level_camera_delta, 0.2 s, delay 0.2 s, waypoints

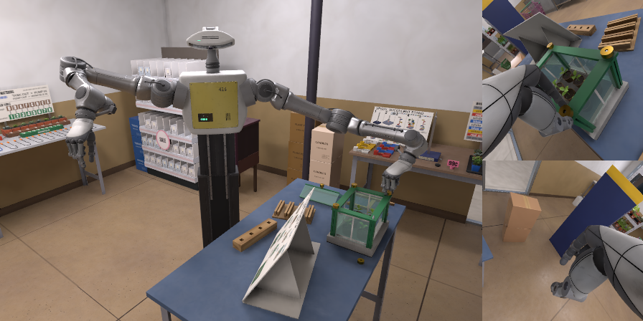R -546 410 1050, 0 100 0, -12 0 -99, 21, tips 14 24 134, 17 77 136, 7 47 80, -11 43 71. L 635 667 1272, 0 100 0, 89 0 46, 9, tips 16 -33 134, 16 -67 135, 7 -48 68, -11 -46 60. Base. Camera 851, -1 37 93, 100 2 0

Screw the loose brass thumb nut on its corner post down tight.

R500500499500501499499t500500500i500501500m500500500r500500500 L500500500500500500491t501484495i503516495m500500500r500501501 B500500500
